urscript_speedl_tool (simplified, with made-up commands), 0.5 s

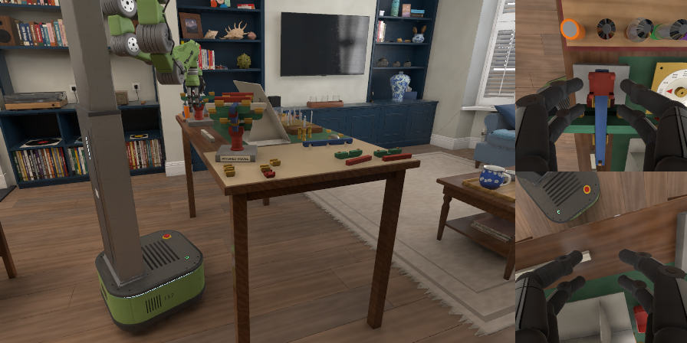R -331 188 1613, 0 100 0, -11 0 99, 43, tips 18 -29 147, 18 29 147, -18 30 146, -18 -29 146. L -384 149 1939, 0 100 0, 95 0 32, 44, tips 18 30 146, 18 -30 147, -18 -29 146, -18 29 146. Base. Camera 1158, 0 33 94, 100 1 0

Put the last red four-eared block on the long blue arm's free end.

right: speedl(in_tool([-0.097, -0.008, -0.112, 0.00, 0.00, 0.07]), a=5)
right: rq_move(173)
right: set_thumb([0.000, 0.002, 0.000])
right: set_index([0.000, -0.002, 0.000])
right: set_middle([0.000, -0.002, 0.000])
right: set_ring([0.000, 0.000, 0.000])
left: speedl(in_tool([0.005, -0.073, -0.070, 0.01, 0.01, -0.10]), a=5)
left: rq_move(166)
left: set_thumb([0.000, 0.000, 0.000])
left: set_index([0.000, 0.000, 0.000])
left: set_middle([0.000, 0.000, 0.000])
left: set_ring([0.000, 0.000, 0.000])
set_base([0.000, 0.000, 0.000])
